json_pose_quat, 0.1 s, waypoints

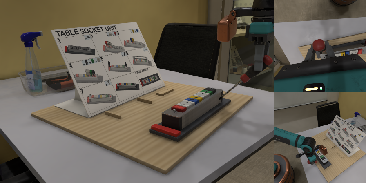R 633 -171 167, -1 -1 -100, -50 87 0, 32. Camera 61 414 335, 90 -32 -30, -35 -94 -3
{"arm": {"position": [0.633, -0.171, 0.167], "rotation": [0.005, 0.256, -0.967, 0.002], "gripper": 0.032}}

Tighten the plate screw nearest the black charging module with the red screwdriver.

{"arm": {"position": [0.661, -0.159, 0.187], "rotation": [-0.007, 0.256, -0.967, -0.005], "gripper": 0.000}}
